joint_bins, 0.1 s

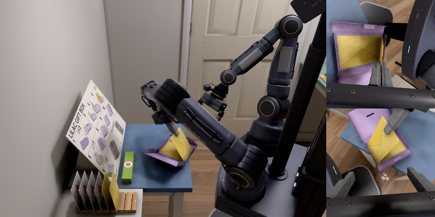R joints 23 8 44 137 3 21 -52, 323 -51 141, 22 52 -83, 92 -39 0, 110. L joints -5 52 22 81 -17 91 -51, 404 56 108, -57 -2 -82, -82 -3 58, 0. Torso joints 471. Base. Camera -30 903 880, 42 -71 -56, -86 -52 1

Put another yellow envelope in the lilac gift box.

128 128 128 128 128 128 128 255 128 128 128 128 128 128 128 42 128 128 128 128
